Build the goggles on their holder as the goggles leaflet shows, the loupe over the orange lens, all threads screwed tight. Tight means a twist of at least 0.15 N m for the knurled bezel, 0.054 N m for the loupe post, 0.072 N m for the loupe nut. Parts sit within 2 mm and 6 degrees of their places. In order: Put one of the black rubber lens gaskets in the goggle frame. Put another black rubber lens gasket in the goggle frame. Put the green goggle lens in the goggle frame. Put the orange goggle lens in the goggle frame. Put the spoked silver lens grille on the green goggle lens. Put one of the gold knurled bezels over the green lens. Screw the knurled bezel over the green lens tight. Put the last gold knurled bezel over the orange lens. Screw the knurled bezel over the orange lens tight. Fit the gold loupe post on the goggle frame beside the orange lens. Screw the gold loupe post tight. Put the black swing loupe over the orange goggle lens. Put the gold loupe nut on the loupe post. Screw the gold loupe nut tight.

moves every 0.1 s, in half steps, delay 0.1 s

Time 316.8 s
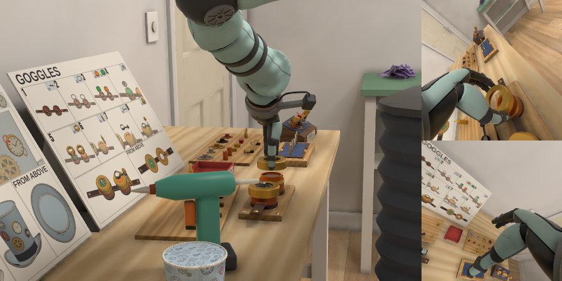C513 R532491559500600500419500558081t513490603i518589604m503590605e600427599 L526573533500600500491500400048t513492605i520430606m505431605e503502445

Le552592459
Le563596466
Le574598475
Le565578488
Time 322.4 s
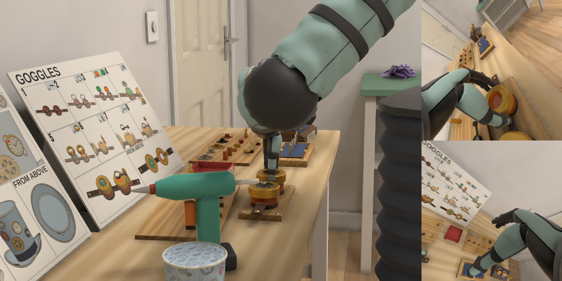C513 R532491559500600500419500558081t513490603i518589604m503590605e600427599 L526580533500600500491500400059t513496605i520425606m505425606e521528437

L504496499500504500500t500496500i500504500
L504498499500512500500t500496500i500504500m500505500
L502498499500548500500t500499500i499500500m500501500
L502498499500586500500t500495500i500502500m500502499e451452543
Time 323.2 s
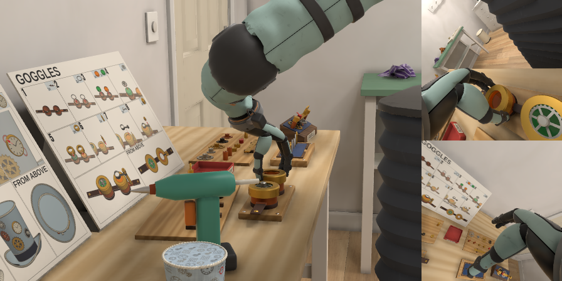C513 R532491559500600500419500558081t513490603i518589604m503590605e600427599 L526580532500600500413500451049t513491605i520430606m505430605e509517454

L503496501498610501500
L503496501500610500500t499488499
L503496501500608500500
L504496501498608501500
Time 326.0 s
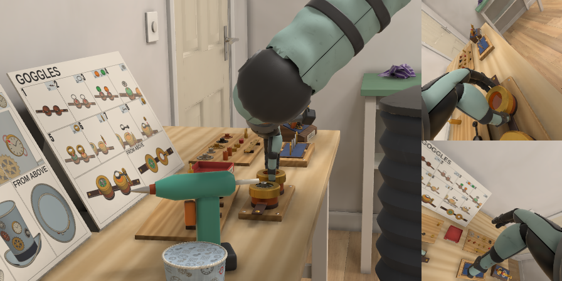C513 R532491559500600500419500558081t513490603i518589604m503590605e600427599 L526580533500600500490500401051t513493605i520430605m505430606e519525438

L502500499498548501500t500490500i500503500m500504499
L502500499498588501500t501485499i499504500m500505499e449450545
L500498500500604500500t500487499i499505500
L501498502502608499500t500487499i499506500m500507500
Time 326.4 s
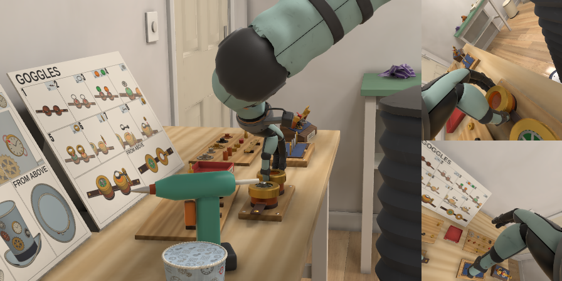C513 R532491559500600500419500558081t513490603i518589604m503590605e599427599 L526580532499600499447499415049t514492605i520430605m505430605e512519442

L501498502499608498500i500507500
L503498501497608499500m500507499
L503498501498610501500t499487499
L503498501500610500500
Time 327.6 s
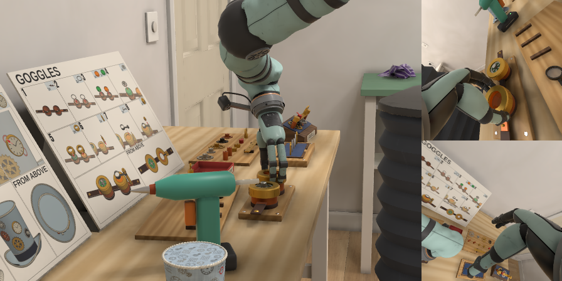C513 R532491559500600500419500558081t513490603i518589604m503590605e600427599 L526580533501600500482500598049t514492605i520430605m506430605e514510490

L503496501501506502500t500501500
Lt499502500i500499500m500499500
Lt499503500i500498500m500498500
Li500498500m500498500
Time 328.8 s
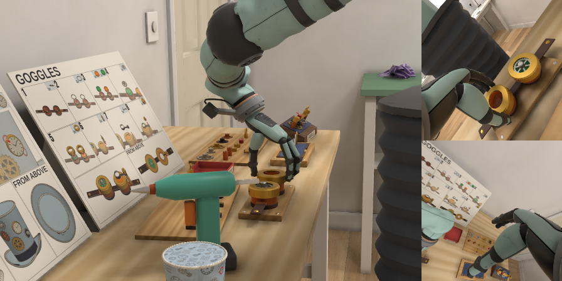C513 R532491559500600500419500558081t513490603i518589604m503590605e600427599 L526580533499600499403499526057t513496605i520426606m506426605e509512474

L501498497502390499500
L499496498502390499500
L501496497502390499500
L502498499504390499500
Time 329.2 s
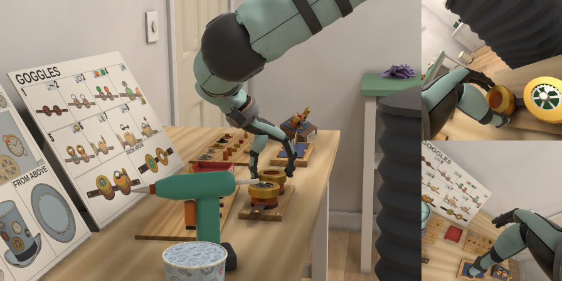C513 R532491559500600500419500558081t513490603i518589604m503590605e600427599 L526580533499600499411499454057t513496605i520426606m506426605e508515459

L502498499504392501500e518516423
L504498499503392501500
L506496500502400499500t500498500i500502500m500503500
L503494501504438501500t500496500i500504500m500505500
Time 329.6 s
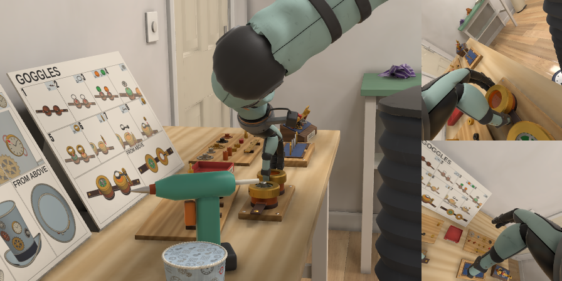C513 R532491559500600500419500558081t513490603i518589604m503590605e600427599 L526580533500600498473498404057t513496605i520426606m506426605e512518442

Li500504500m500505500
Lt499496500i500504500m500504500
L503498501500512500500t500498500i500500499m500501500
L504498499500550500500t500493500i500502500m500503500e469466522
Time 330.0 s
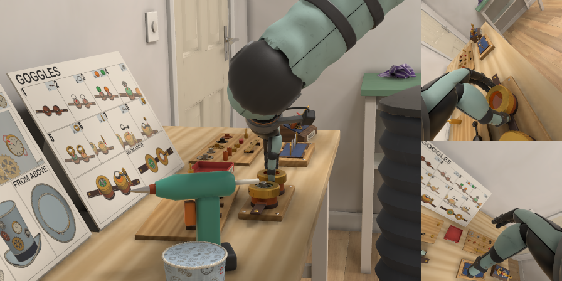C513 R532491559500600500419500558081t513490603i518589604m503590605e600427599 L526580533500600500489500401051t513494605i520430605m506430605e516523438

L504498499498588501500t500488499i500504500m500505499
L500498500498604501500t500488499m500506499e463462562
L501498502499606498500t500487499i500506500m500508499
L503496501499608498500i499507500
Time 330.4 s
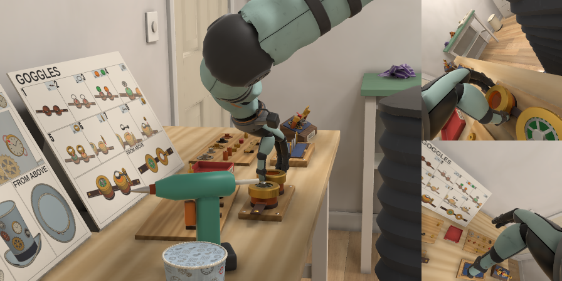C513 R532491559500600500419500558081t513490603i518589604m503590605e600427599 L526580532499600499431499427049t514492605i520430605m506430605e509515447

L503496501500608500500
L503498501500608500500
L503496501498610501500
L503496501498610501500
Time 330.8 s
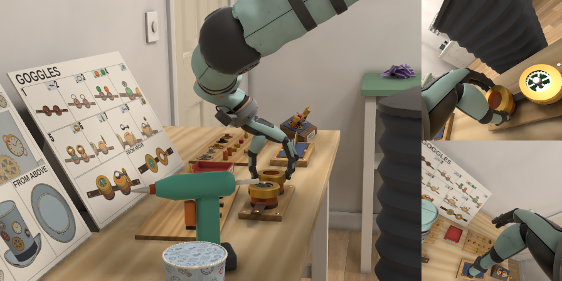C513 R532491559500600500419500558081t513490603i518589604m503590605e600427599 L526580532500600501400500501048t514492605i520431606m506431606e507513465

L503498501498608501500
L504498501498608501500
L504496501499610503500
L503496501499610503500
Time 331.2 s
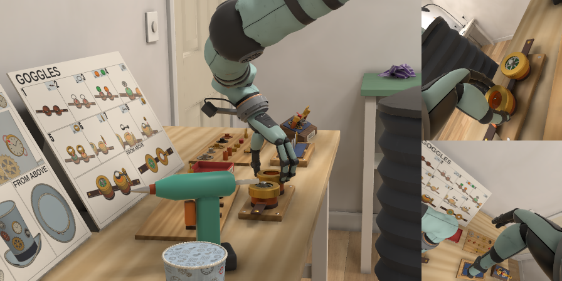C513 R532491559500600500419500558081t513490603i518589604m503590605e600427599 L526580532500600501441500581048t514492605i520431606m506431606e512510486

L503498501499602503500t499490499i500504499m500506499
L503496501500564500500t500497500i500502500m500502500
L503496501500518500500t500501500i500499500m500499500
L502496499501460502500t500502500m500499500
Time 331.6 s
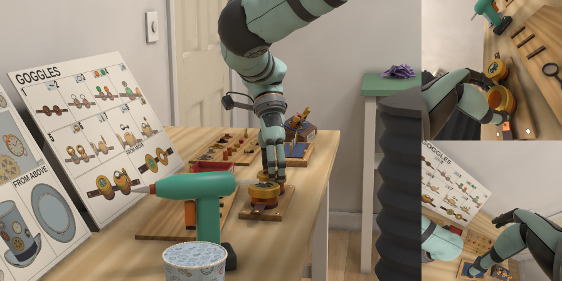C513 R532491559500600500419500558081t513490603i518589604m503590605e600427599 L526580533501600500485500599050t515492605i520429606m506429606e514510491

L502496499501414502500t500502500i500499500m500499500
L502496499500394500500t500503500i500498500m500498500
L502496499499392498500
L501498497500392500500
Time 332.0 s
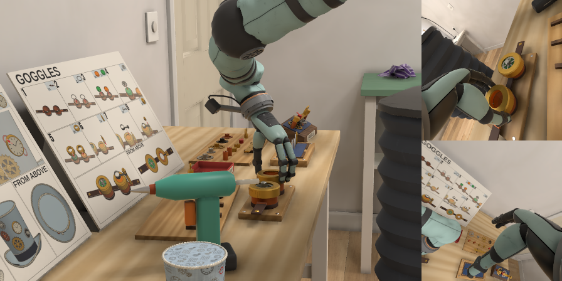C513 R532491559500600500419500558081t513490603i518589604m503590605e600427599 L526580533500600500422500563055t514495605i520427606m506427606e510510483

L501498497502390499500t499501500m500498500
L501498497502390499500t499500500i500499500
L501498497502392499500
L501498497502392499500t499500500
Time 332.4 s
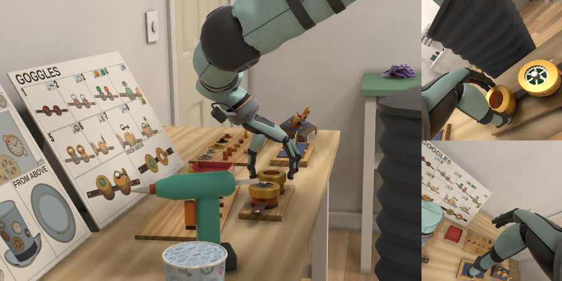C513 R532491559500600500419500558081t513490603i518589604m503590605e600427599 L526580533499600499400499494057t514496605i520427606m506425606e508513469

L501498497502390499500
L501498497502390499500
L502496499503392501500m500501500
L504496499503394501500
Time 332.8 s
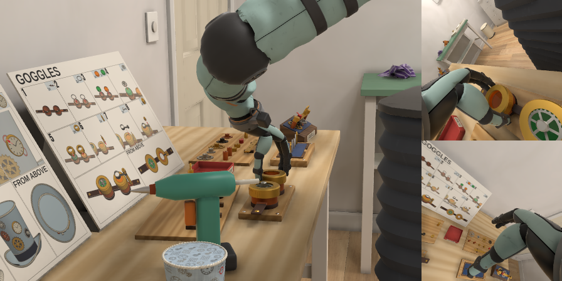C513 R532491559500600500419500558081t513490603i518589604m503590605e600427599 L526580533499600499446498416057t513496605i520426606m506425606e508514446

L506496500502400499500t500498500i500502500m500503500
L504496501504438501500t500496500i500504500m500505500
Lt500496500m500505500
Lt500496500i500504500m500504500
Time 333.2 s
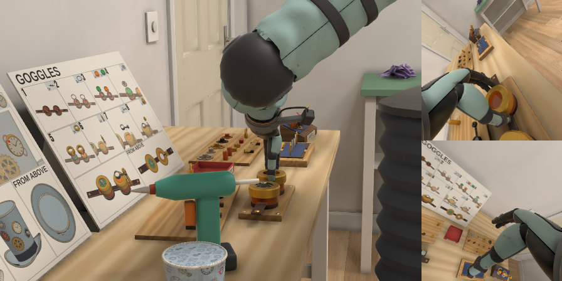C513 R532491559500600500419500558081t513490603i518589604m503590605e600427599 L526580533500600500490500400052t513494605i520429606m506429606e514520439

L503498501500502500500t500498500i499500500m500502499
Lt500493500i499502500m500503499
Lt500488500i499504500m500505499
L502496499t500487499i500505500
Lt500487499i500506500m500507499
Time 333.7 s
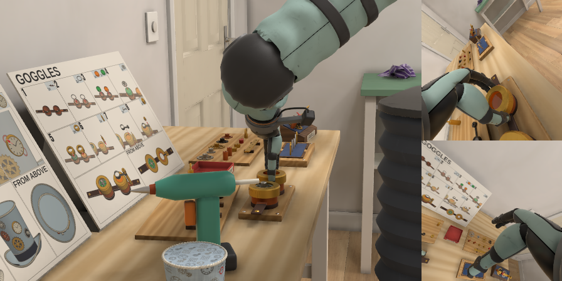C513 R532491559500600500419500558081t513490603i518589604m503590605e600427599 L526580533500600500489500401049t513492605i520430606m506430605e514520439

L502498499500510500500
L504498501498548501500e470464524
L502500499498586501500
L500500500500602500500
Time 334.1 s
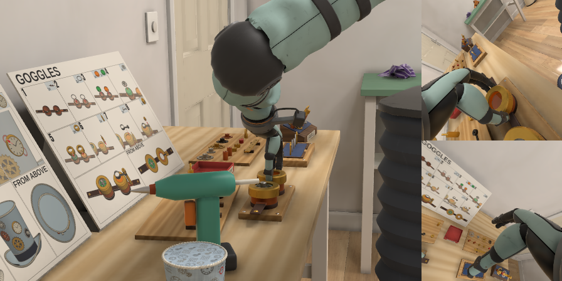C513 R532491559500600500419500558081t513490603i518589604m503590605e600427599 L527580533500600499465499406049t513492605i520431606m506431605e511517441

L500498500500608500500
L503498501500610500500
L503498501499608498500
L503498501497608499500
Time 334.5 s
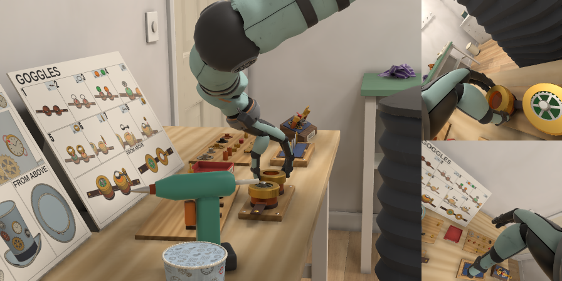C513 R532491559500600500419500558081t513490603i518589604m503590605e600427599 L526580533500600501404500471049t514492605i520431606m506431605e506511461

L503498501498610501500
L504498501499610503500
L504498501499608503500
L503498501498608501500
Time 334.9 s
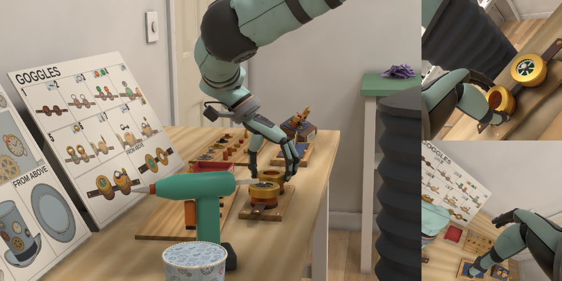C513 R532491559500600500419500558081t513490603i518589604m503590605e600427599 L526580533500600501409500542049t514492605i520431606m506431605e508510476

L503498501498608501500
L502498499499608503500
L503498501501602502500t499491499i499504499m500505499
L503496501501566502500t500497500i500501500m500502500
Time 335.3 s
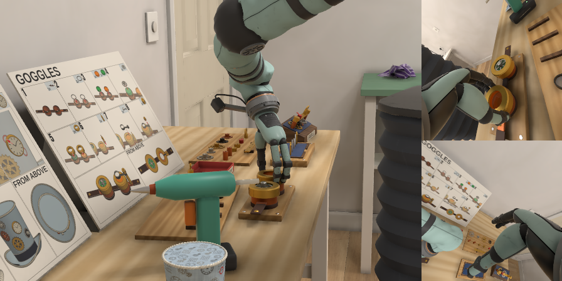C513 R532491559500600500419500558081t513490603i518589604m503590605e600427599 L526580533500600500468500595049t514492605i520431606m506430605e512508489

L502496499499518503500t500501500i500500501m500499500
L502496499498460501500t500502500i500499500
L502496499500414500500t500502500i500499500m500498500
L502498499501396502500t500503500i500498500m500498500
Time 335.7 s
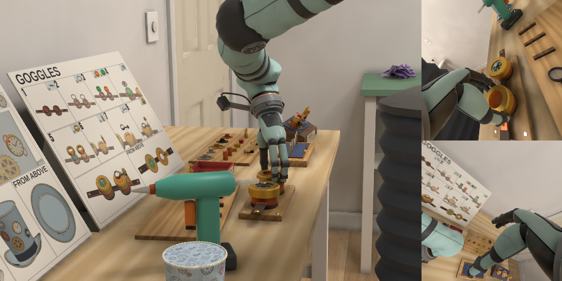C513 R532491559500600500419500558081t513490603i518589604m503590605e600427599 L526580533500600500463500593052t514494605i520428606m506428605e513508491

L502498499500392500500t500502500i500498500
L501498497502390499500i500499500m500498500
L501498497502390499500t499500500
L501498497502392499500
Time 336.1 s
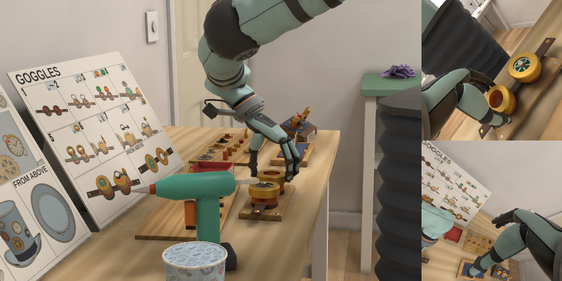C513 R532491559500600500419500558081t513490603i518589604m503590605e600427599 L526580533499600500403500526056t514496605i520427606m506426606e508510475

L501498497502390499500
L501496497502390499500e491504406
L501496497502392499500
L501498497502392499500
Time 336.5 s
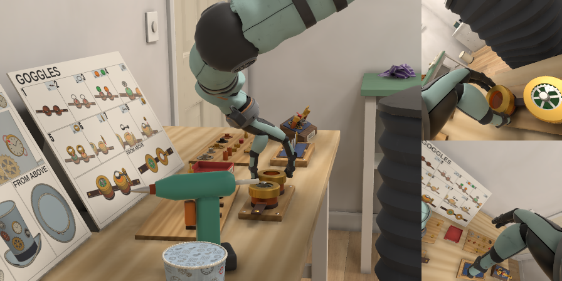C513 R532491559500600500419500558081t513490603i518589604m503590605e600427599 L526580533499600499411499454056t513495605i520427606m506426605e506511459

L501500497503392501500
L506498498503392501500e522524436
L508496500504400499500t499498500m500503500
L503494501504438501500t499496500i500502500m500505500
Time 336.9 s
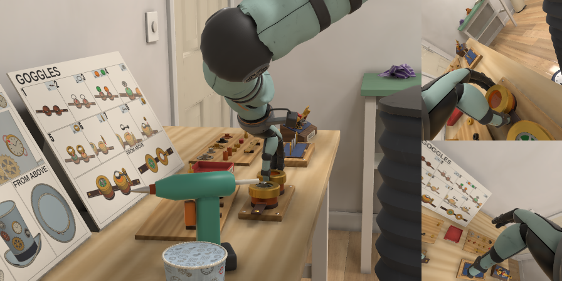C513 R532491559500600500419500558081t513490603i518589604m503590605e600427599 L526580532500600498473499404056t513495605i520427606m506426605e508513444

Lt500496500m500505500
Lt500496500m500504500
L504498501500510500500t500501500i500502500m499500500
L506498500500550500500
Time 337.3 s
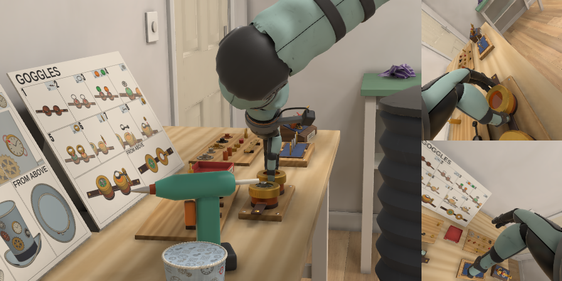C513 R532491559500600500419500558081t513490603i518589604m503590605e600427599 L526580533500600500489500401051t513493605i520428606m506430606e512518440

L502500499498588501500i500502500e454440552
L497498499498604501500i500503500
L501496502500608500500t500496500i499500499m500503499
L503494501501608497500t500491500i499503500m500505499
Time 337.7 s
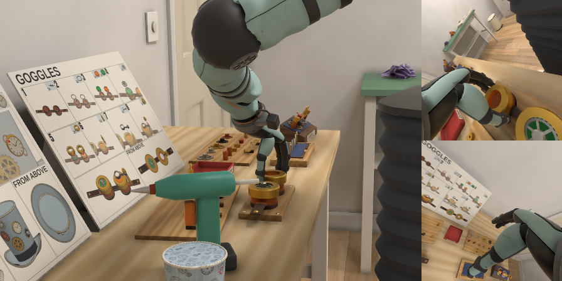C513 R532491559500600500419500558081t513490603i518589604m503590605e600427599 L526581532499600499431499427052t513494605i520429606m505429606e505509449

L504494499499608498500t501487500i499505500m500506499
L504494501499610498500t501489499
L504496501498610501500t501489499i500507499m501507499
L504496501498608501500t500489499
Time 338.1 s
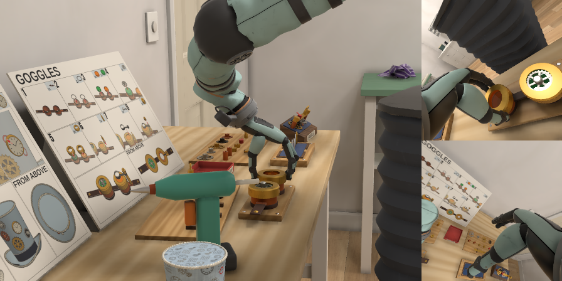C513 R532491559500600500419500558081t513490603i518589604m503590605e600427599 L526581533500600501400500501049t513492605i519429606m505431605e506509466

L502496499498608501500
L502496499499610503500m500506499
L502496499499610503500
L502496499498608501500
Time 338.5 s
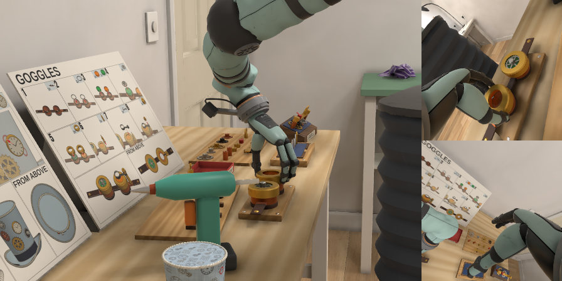C513 R532491559500600500419500558081t513490603i518589604m503590605e600427599 L526581533500600501441500581048t513492605i520430605m505431605e511508488

L502496499498600501500t500491499i500504500m500504499
L502494499499566503500t500497500i500501500m500502500
L500494500501526502500t500501500i500499500m500499500
Lt500502500i500499500m500499500
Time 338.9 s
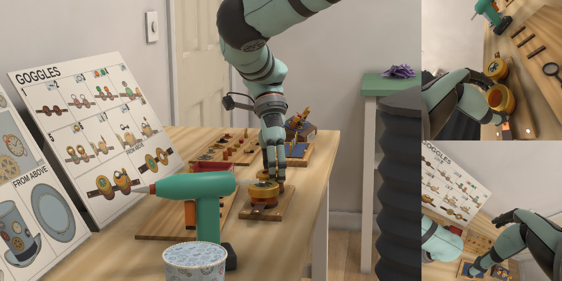C513 R532491559500600500419500558081t513490603i518589604m503590605e600427599 L526580533500600500487500599050t513492605i520429605m505430605e513507492

Lt500502500i500499500m500499500
Lt500503500i500498500m500498500
Lt500502500m500498500
Lt500501500
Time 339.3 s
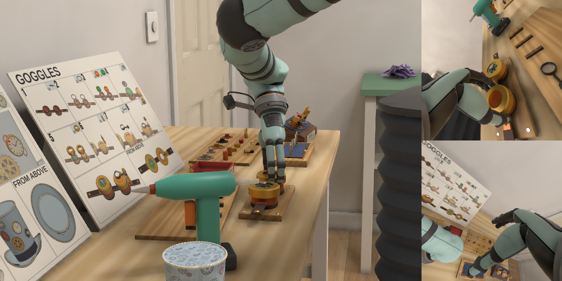C513 R532491559500600500419500558081t513490603i518589604m503590605e600427599 L526580533500600500487500599055t513495605i520427605m505428605e513507492

L504498499500494500500
L503498497500454500500
L501496497500412500500m500499500
L499496498500394500500
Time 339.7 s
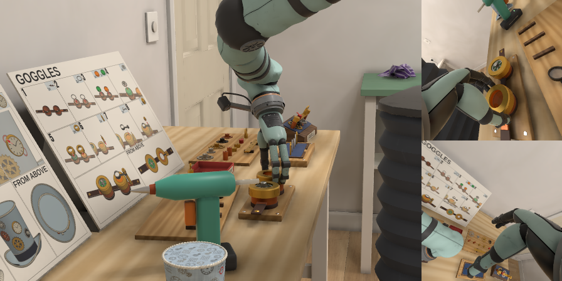C513 R532491559500600500419500558081t513490603i518589604m503590605e600427599 L527580533500600500463500593056t513495605i520426605m505427605e513507491

L499498498500392500500
L501498497502390499500e473504435
L502496499502390499500
L501496497502392499500
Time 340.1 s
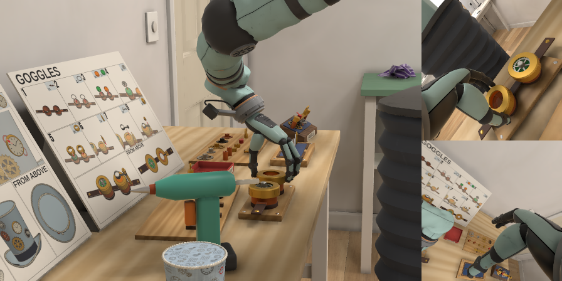C513 R532491559500600500419500558081t513490603i518589604m503590605e600427599 L526580533499600500407499536056t513495605i520426605m505426605e508508480

L501498497502392499500
L499498498502390499500
L500496500502390499500
L502496499502390499500
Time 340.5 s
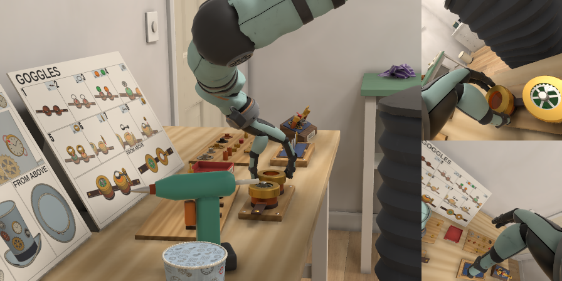C513 R532491559500600500419500558081t513490603i518589604m503590605e600427599 L526580533499600499416499446056t513496605i520426605m505426605e505509456

L501498497503390501500
L504496499502394499500
L506494500504402499500t500498500i500502500m500502500
L505494503504438501500t500496500i500505500m500505500
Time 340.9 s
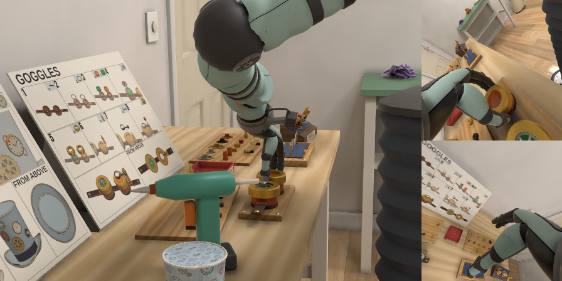C513 R532491559500600500419500558081t513490603i518589604m503590605e600427599 L526580532500600498472498404056t513495605i520426605m505426605e506510445

Lt500496500i500505500m500505500
L503498501503498501500t500496500i500504500m500504500
L500498500503506501500i500501500m500501500
L504498499500542500500t500491500i499503500m500503499
